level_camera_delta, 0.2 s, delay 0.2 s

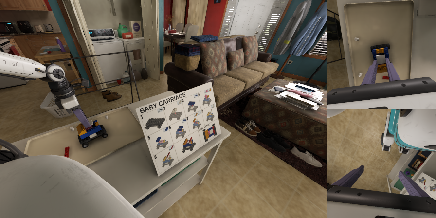R 250 244 -51, 0 100 0, -82 0 57, 128. L -386 415 420, 5 100 4, 63 0 -78, 31. Base. Head 35 38. Camera 529, 0 62 79, 100 0 0

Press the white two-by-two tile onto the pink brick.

R500500500 L500512500507501491469 B500500500
